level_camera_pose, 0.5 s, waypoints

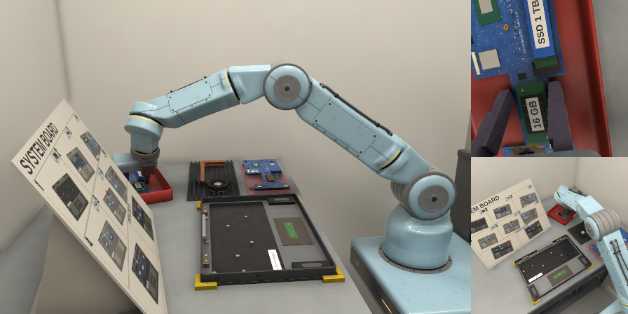R -242 378 1039, -18 88 44, 93 0 38, 40. Camera 1257, 0 29 96, 100 2 0
R439595510482588544593500538040

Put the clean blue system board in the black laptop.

R440593510482588544593500538049
